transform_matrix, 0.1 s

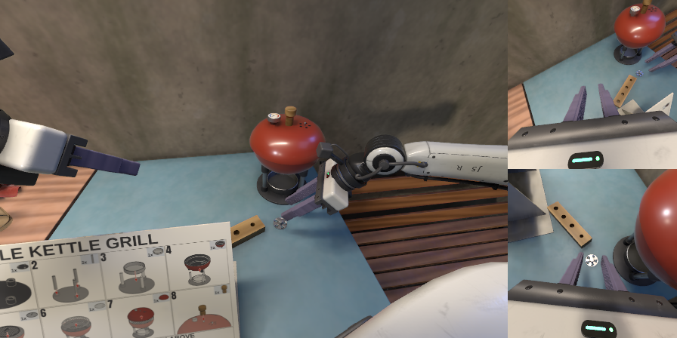R 415 -283 85, 41 42 -81, 71 -71 0, 44. L 508 44 284, 47 -47 -75, -71 -71 0, 30. Base. Head -27 40. Camera 146 -39 516, 68 -35 -64, -45 -89 0
right matrix: 0.573 0.707 0.415 0.415 0.572 -0.707 0.415 -0.283 0.587 -0.001 -0.810 0.085; gripper: 0.044
left matrix: 0.527 -0.707 0.471 0.508 -0.527 -0.707 -0.471 0.044 0.666 0.000 -0.746 0.284; gripper: 0.030
base: 0.000 0.000 0.000
head: -0.471 0.698

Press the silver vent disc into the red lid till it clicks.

right matrix: 0.573 0.706 0.417 0.415 0.572 -0.709 0.414 -0.283 0.587 0.001 -0.809 0.065
left matrix: 0.527 -0.707 0.471 0.508 -0.527 -0.707 -0.472 0.044 0.666 0.001 -0.746 0.283
head: -0.473 0.698
